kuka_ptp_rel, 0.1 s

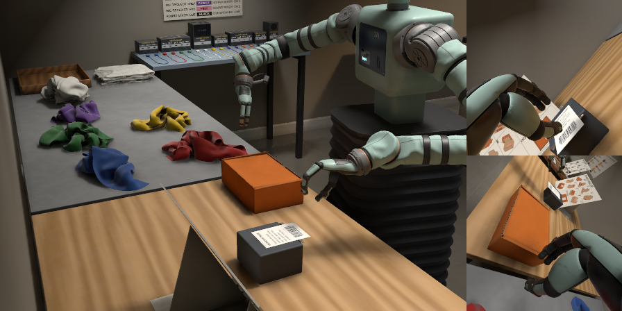R joints 49 56 -51 107 100 -63 -12, 446 -126 162, 9 2 -100, 21 98 4, 36, tips 13 15 105, 18 63 105, 4 63 105. L joints -23 53 0 125 -1 -35 69, 393 409 150, 57 10 -82, -82 -5 -57, 30, tips 13 -18 105, 17 -61 105, 4 -61 105. Torso joints 322. Base. Camera 768 1468 686, -16 -92 -37, -98 18 -2

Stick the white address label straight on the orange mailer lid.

R: PTP_REL {A1 0.42, A2 -0.19, A3 -0.06, A4 -0.48, A5 0.76, A6 -0.64, A7 -1.00}
R: GRIP(35.3)
L: PTP_REL {A1 -0.07, A2 -0.97, A3 0.28, A4 0.02, A5 -0.30, A6 -0.48, A7 0.28}
L: GRIP(30.3)
